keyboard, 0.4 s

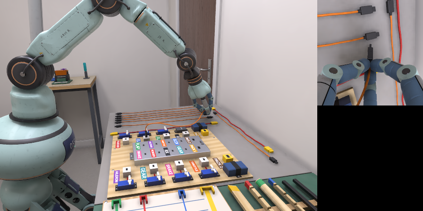R 200 316 861, 38 91 17, 83 -25 -50, 1, tips 0 -8 146, 7 5 146, -8 5 147. Base. Camera 367, -1 31 95, 100 4 0

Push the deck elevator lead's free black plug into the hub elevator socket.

> d2 w2 k13 e2 j7 x1 thumb 0 -2 2 index 8 3 4
